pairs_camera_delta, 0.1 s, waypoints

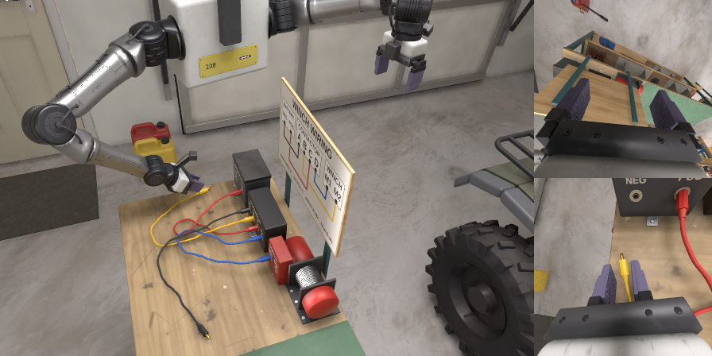R -236 19 1419, 63 24 74, 52 58 -63, 26. L 324 -254 1060, -2 76 64, 55 55 -63, 94. Base. Camera 1026, 1 -74 -67

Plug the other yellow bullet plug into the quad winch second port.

R: position x=-1 y=+17 z=+18 rotation rx=+0.0 ry=-0.4 rz=-0.2 | L: position x=+0 y=+0 z=+1 | base forward=+0 left=+0 turn_left=+0.0
